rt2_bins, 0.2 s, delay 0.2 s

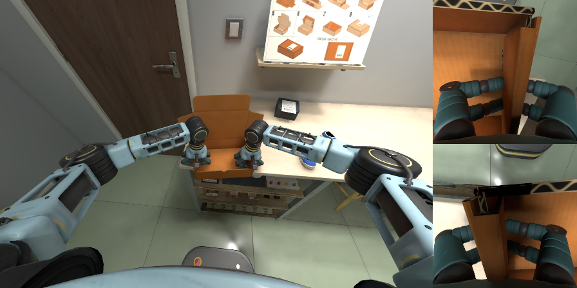R 501 -101 -6, 1 1 -100, -10 100 0, 3, tips 19 -14 107, 19 6 107, -19 8 107, -19 -11 108. L 477 130 10, -1 11 -99, -19 98 11, 3, tips 18 13 106, 19 -6 103, -19 -8 103, -19 12 104. Base. Camera 126 7 574, 65 6 -76, 9 -100 0

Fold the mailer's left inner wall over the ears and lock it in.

0 128 128 128 128 128 128 255 128 128 128 128 128 128 128 128 128 128 128 128 128 128 128 117 126 127 255 128 128 128 128 128 127 128 128 127 128 128 128 128 128 128
